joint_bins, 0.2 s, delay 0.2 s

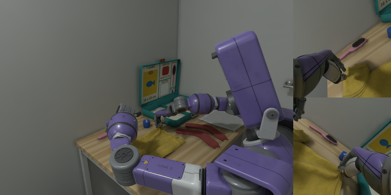R joints 126 39 -87 94 49 -65 61, 684 -127 48, 18 1 -98, 98 5 18, 0, tips 17 52 120, 23 57 126, 4 53 124, -12 49 122. L joints 123 31 -75 73 54 -69 44, 736 146 68, 10 0 -99, -99 0 -10, 7, tips 15 -36 124, 22 -58 126, 4 -58 125, -12 -58 122. Torso joints 246. Base. Camera -17 592 581, 71 -63 -33, -67 -74 -2

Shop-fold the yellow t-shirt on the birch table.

128 128 128 128 128 128 128 0 128 128 128 128 128 128 128 128 128 128 128 128 128 124 128 120 132 128 123 50 128 130 128 128 126 128 128 125 128 128 125 128 128 128 128 128
